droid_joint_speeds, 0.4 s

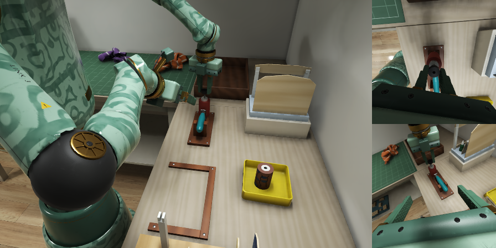R joints 55 44 -84 128 39 -55 -123, 388 -26 222, 46 62 -63, 80 -60 0, 110. L joints 89 22 -118 72 116 -71 124, 520 156 137, 0 -1 -100, 81 -59 0, 26. Torso joints 456. Base. Camera 333 -662 580, 11 80 -58, 99 -15 -2

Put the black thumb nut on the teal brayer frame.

[0.00, 0.00, 0.00, 0.00, 0.00, 0.00, 0.00, 0.00, -0.03, -0.01, 0.00, -0.02, -0.02, 0.02, -0.01, 0.84, 0.000, 0.000, 0.000, 0.000]
